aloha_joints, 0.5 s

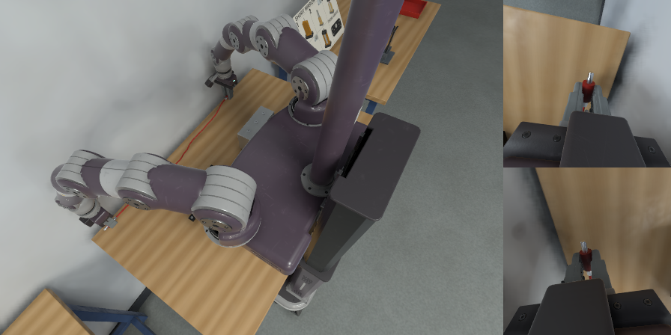R joints 20 80 20 39 0 40 69, 544 -367 62, 1 -1 -100, -100 -1 -1, 16. L joints 20 88 0 56 0 36 70, 540 364 59, 0 0 -100, 100 0 0, 16. Torso joints 922. Base. Camera -119 317 968, 33 -39 -86, -83 -56 -6
[0.352, 1.532, 0.005, 0.971, -0.004, 0.628, 1.225, 0.17, 0.354, 1.399, 0.353, 0.674, -0.003, 0.703, 1.211, 0.17, 0.922, 0.000, 0.000, 0.000]

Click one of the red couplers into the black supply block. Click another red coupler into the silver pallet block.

[0.375, 1.043, 0.117, 1.446, -0.001, 0.540, 1.112, 0.00, 0.368, 0.828, 0.573, 1.113, -0.019, 0.625, 1.142, 0.00, 0.922, 0.000, 0.000, 0.000]
